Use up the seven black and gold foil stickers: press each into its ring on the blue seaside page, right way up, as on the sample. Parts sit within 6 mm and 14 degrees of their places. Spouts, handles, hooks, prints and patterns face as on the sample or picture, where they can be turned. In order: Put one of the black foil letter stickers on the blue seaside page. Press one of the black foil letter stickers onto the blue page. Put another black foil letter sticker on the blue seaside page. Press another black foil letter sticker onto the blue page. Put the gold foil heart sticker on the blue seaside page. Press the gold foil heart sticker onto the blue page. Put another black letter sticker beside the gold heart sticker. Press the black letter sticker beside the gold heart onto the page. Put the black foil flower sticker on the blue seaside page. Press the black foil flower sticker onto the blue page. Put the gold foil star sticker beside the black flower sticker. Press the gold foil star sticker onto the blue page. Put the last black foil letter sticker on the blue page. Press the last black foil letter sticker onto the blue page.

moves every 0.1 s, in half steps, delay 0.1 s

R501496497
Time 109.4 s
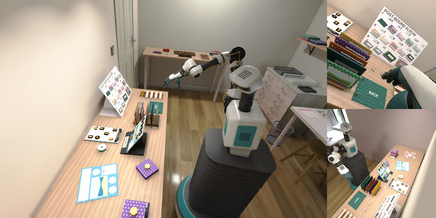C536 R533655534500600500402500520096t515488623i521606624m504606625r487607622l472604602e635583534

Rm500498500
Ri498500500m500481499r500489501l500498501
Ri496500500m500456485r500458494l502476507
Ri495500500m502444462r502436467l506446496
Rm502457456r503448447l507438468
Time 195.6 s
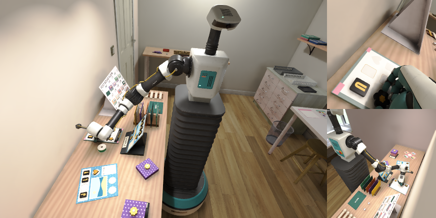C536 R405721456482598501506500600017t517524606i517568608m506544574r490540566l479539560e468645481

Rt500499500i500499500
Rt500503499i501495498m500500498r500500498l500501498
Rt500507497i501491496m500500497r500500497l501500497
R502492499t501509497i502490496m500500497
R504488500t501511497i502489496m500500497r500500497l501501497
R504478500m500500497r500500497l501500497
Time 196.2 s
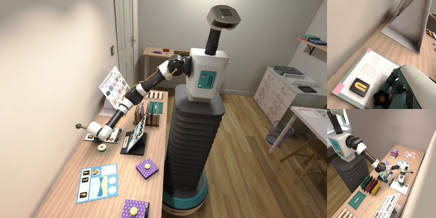C536 R405721456482598501506500600016t517525606i517567607m506544571r490540563l479539557e468645481

R503468501m500500497
R500468500i502489495m500500497r500500497l500500498
hold
Rt501512495m500500497r500501497l500500498
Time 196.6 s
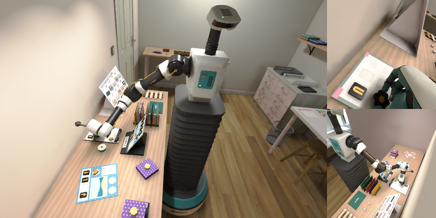C536 R405716456482598501506500600016t517525607i518567608m506544567r490540560l479540554e465642485

hold
R504496499m500500497l500501498
R504494499500498500500
R503488490499490498500t500511495m500501498r499501499
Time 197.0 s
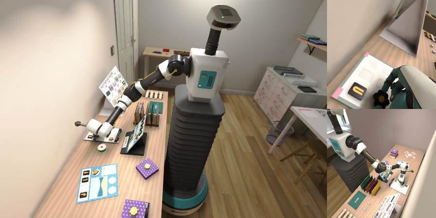C536 R405716455482598501506500600016t518525607i518567608m507544564r490541557l479540552e465641485

R500482478497482499500
R499476466496472500500
R498472458496464500500r500502499l500501499
R498472453495460498500
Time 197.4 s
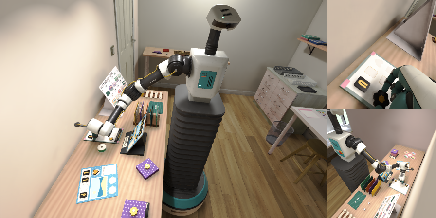C536 R405713450483599496491502600016t518525607i518567608m506545563r490542557l478541551e464640486

R498476453495458498500
R500482452497458497500
R500484452497460499500
R502488452497460497500
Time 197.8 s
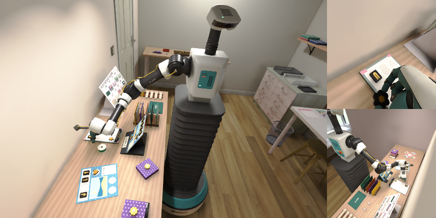C536 R404709441487599490464505593016t518525607i518567608m506545563r490543556l478542551e463639488

R500490452497458497500
R501492454497458497500
R501494454497460497500
R503498454497460497500
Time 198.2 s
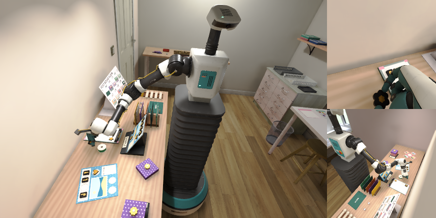C536 R404708431493599485439508579016t518525607i518567608m506545563r490543556l478542551e463640487

R503498454497460499500
R503500454497458499500
R503500454499458498500
R504502455499460498500
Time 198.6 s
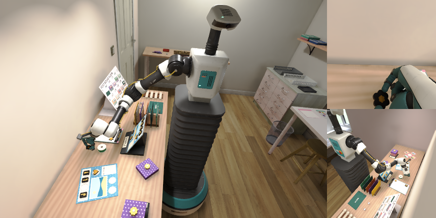C536 R404708422500598482419510558016t518525607i518567608m506545563r490543556l478542551e465642486

R505502455499460498500
R505504455499458498500
R508504456499458498500
R508504456499460498500
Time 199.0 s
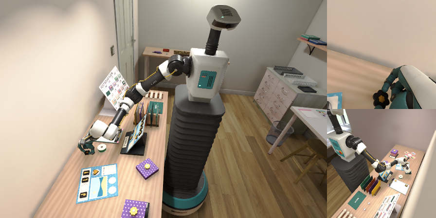C536 R405710412507598483406512533016t518525607i518567608m506545563r490543556l478542551e467644482

R508504456500460500500
R509504458500458500500
R511504459498458501500
R514502460498458501500
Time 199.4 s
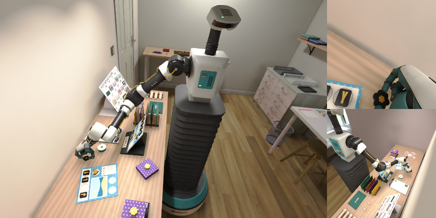C536 R406711404512598486401513505016t518525607i518567608m506545563r490543556l478542551e469646478

R516502459500460500500
R517502461500460500500
R518502460498460501500
R519500462498458501500
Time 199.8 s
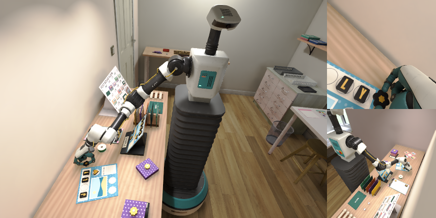C536 R409712396515598490404513476016t518525607i518567608m506545563r490543556l478542551e470647475

R522500463498458501500
R524498464498458501500
R527498465499460503500
R528498467499460503500
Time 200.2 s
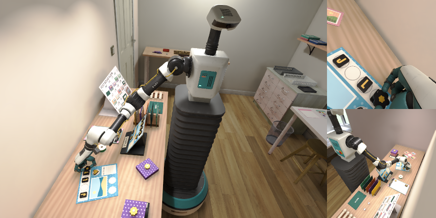C536 R413713388518598494415512449016t518525607i518567608m506545563r490543556l478542551e471647471

R532498468498460501500
R533496469498458501500
R536496471496458501500
R536498472496460501500
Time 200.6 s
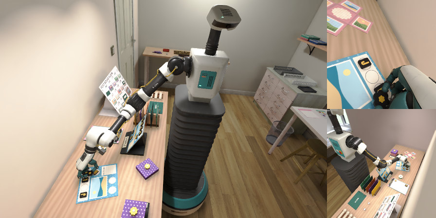C536 R419713382518598498432510427016t518525607i518567608m506545563r490543556l478542551e472648467

R539498474496460501500
R541496473498458501500
R543498474498458501500
R545498473496458500500
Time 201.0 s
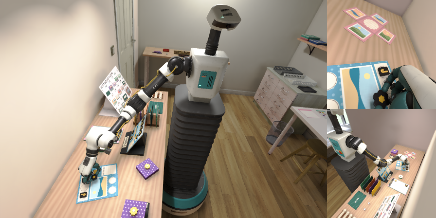C536 R426714376517599501455509411016t518525607i518567608m506545563r490543556l478542551e473648464

R547500477496458500500
R547500479496460500500
R551502477496458500500
R552504479496458500500
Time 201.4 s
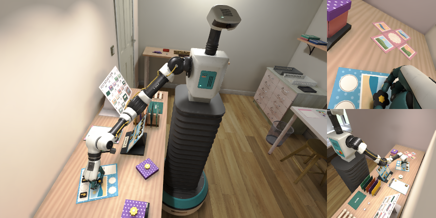C536 R435714371517599503482506402016t518525607i518567608m506545563r490543556l478542551e475647459

R552506479495460498500
R555510482495460498500
R553510483495460498500t500512494i501489496
R547510488496468500500
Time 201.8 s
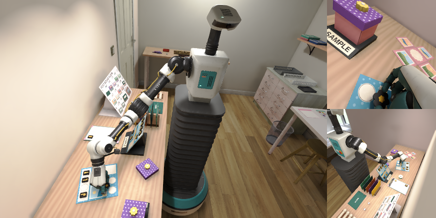C536 R446717367517598504511502401016t518525607i518567608m506545563r490543556l478542551e478647452

R533508491496476500500
R521504498
hold
R503494503500500500500
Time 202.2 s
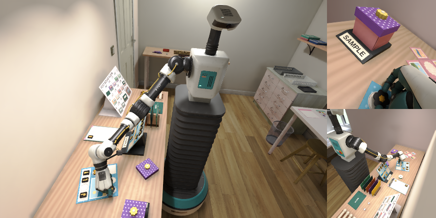C536 R451719365517599504525500403016t518526606i517568609m506545563r490543556l478542551e480646446

hold
hold
R503504503
R505512507500498500500
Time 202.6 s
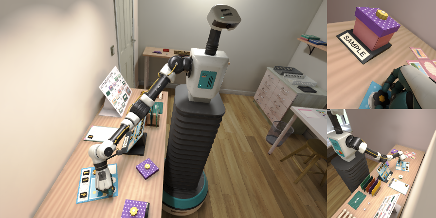C536 R451719365517598504525500403016t518526606i517568609m506545563r490543556l478542551e480646446

R505516507
R504512505
hold
R503500503
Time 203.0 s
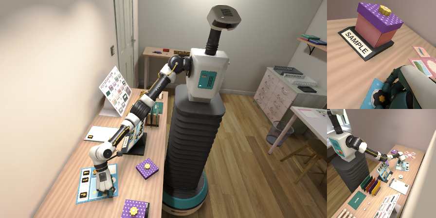C536 R451722365517598504526500403016t518525607i517568608m506545563r490543556l478542551e481645444

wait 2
R503498503t500508497i502491497
R503496503t500503499i501497499
R503488503t500499500i500501500
R500480506t499496500i499503500
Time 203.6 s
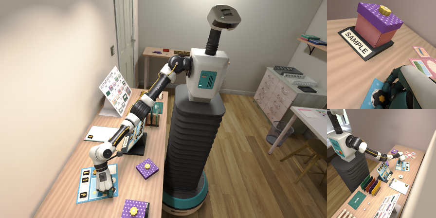C536 R451722365517598504525500403016t518525607i518568608m506545563r490543556l478542551e481645444

R496480523t499494500i499505500
R492486540t499496500i499505500m500499503r500499502l500499501
R493498537m500499507r500497504l501498505
R497504519i500501499m500498507r500499505l500499504
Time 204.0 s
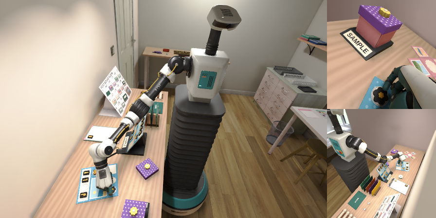C536 R450720369517599505526500403023t517520607i516572609m506545563r490543556l478541551e479647451

R501510504m500499507r500499503l501498504
R504510500m500500505r500501504l501499504
R505508502l501499504
Rr500500502
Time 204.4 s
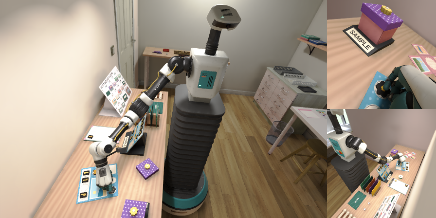C536 R450721371517599504526500403022t517520607i517572606m506543572r490541561l479539556e478647452

Ri499502502r500500502
Ri499503503r500499501
Rr500499501
R504498505r500499501
R504486505
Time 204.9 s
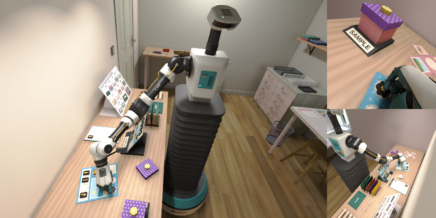C536 R450721371517599504525499403022t516520607i517571606m506543574r490541564l479539559e478647452

R498480505503504501500i499504503
R487478505505512502500
R473482509508522503500i500499499
R462482513509530507500r500500501
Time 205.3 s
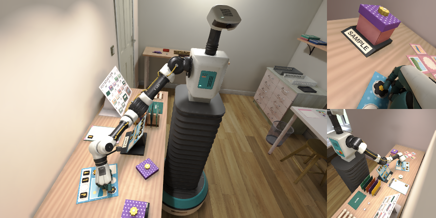C536 R449719372516599505522501403024t516520607i516575609m506543574r490540565l479539559e477648455

R455482518512536508500l500500501
R455484522512538508500
R460486523511538506500
R464486523510540504500
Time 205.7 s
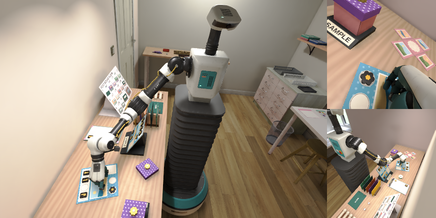C536 R440716375514599509499509400024t517520607i516574608m506543574r490540566l479539560e475648459

R467486524510540504500
R470490527510540504500
R473492528510538503500
R477492529508538503500
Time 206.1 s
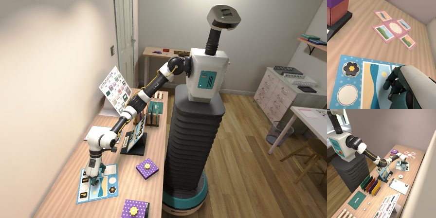C536 R433714380514598512472516405024t517520607i516574608m506543574r490540566l479539560e474648464

R480490532508540503500
R484492535508540503500
R484492536507540501500
R489492537507540501500
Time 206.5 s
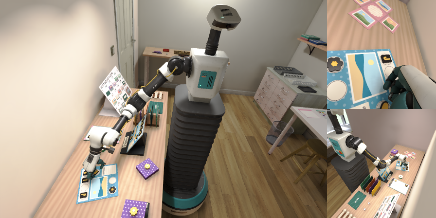C536 R428713386516598514447520418024t517520607i516574608m506543574r490540566l479539560e473649469

R492490538507542501500
R494492539507542501500
R497492540506540500500
R499490541506540500500
